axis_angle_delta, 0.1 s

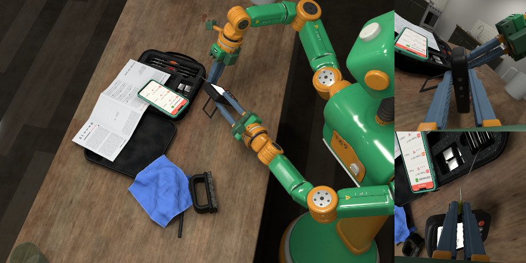R 308 -423 1000, 43 3 -90, -90 -13 -43, 7. L 311 -342 1007, 11 -99 -7, -77 -12 62, 25. Camera 672 398 2124, -19 -51 -84, -90 44 -7

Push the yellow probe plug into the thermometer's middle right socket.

right position: -0.1 0.8 0.0; rotation: 0.87 0.05 0.49 1.1; gripper: 0.0
left position: -0.1 -0.4 0.1; rotation: -0.88 -0.13 0.45 0.3; gripper: 0.1
